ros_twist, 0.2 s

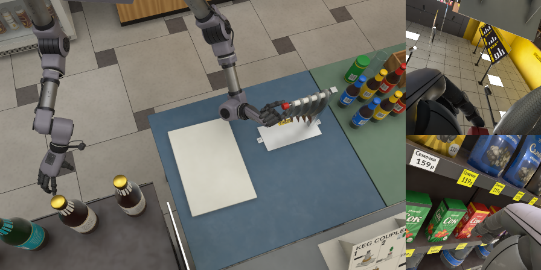R 526 -173 45, 21 -1 -98, 89 -40 20, 96, tips 15 -12 123, 26 105 124, 5 106 125, -16 106 122, -40 102 103. L 284 652 266, -29 77 57, -96 -25 -15, 8, tips 10 -29 124, 22 -60 126, 5 -44 65, -12 -42 58, -28 -40 52. Base. Camera 913 346 1340, -42 1 -91, -4 100 3

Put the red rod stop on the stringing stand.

right_twist: {linear: {x: 0.000, y: 0.000, z: 0.000}, angular: {x: 0.00, y: 0.00, z: 0.00}}
right_gripper: {position: 0.096}
right_thumb: {thumb_x: 0.000, thumb_y: 0.000, thumb_z: 0.000}
right_index: {index_x: 0.000, index_y: 0.000, index_z: 0.000}
right_middle: {middle_x: 0.000, middle_y: 0.000, middle_z: 0.000}
right_ring: {ring_x: 0.000, ring_y: 0.000, ring_z: 0.000}
right_little: {little_x: 0.000, little_y: 0.000, little_z: 0.000}
left_twist: {linear: {x: -0.002, y: 0.005, z: -0.002}, angular: {x: 0.00, y: -0.01, z: 0.03}}
left_gripper: {position: 0.000}
left_thumb: {thumb_x: 0.000, thumb_y: 0.000, thumb_z: 0.000}
left_index: {index_x: 0.000, index_y: 0.000, index_z: 0.000}
left_middle: {middle_x: 0.000, middle_y: 0.000, middle_z: 0.000}
left_ring: {ring_x: 0.000, ring_y: 0.000, ring_z: 0.000}
left_little: {little_x: 0.000, little_y: 0.000, little_z: 0.000}
cmd_vel: {linear: {x: 0.000, y: 0.000}, angular: {z: 0.00}}
